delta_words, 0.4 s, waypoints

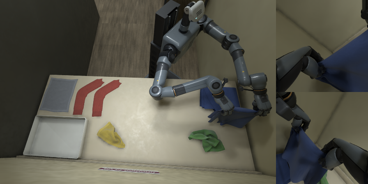R 528 922 253, 28 94 -19, 43 -30 -85, 3, tips 18 43 121, 25 63 125, 6 62 125, -13 55 121. L 717 922 237, 24 93 -27, -16 31 94, 2, tips 16 -41 122, 25 -59 125, 6 -61 125, -13 -55 121. Base. Camera 1196, -3 92 39, 100 4 0

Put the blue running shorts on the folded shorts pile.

R right 13 down 85 away 63 tipnear 3 tipright 3 close 2t504527485i498476490m500487494r500499499 L right 13 down 87 away 64 tipnear 5 cw 1 tipright 2 close 2t506471485i498520491m500512495r500501500 B500500500
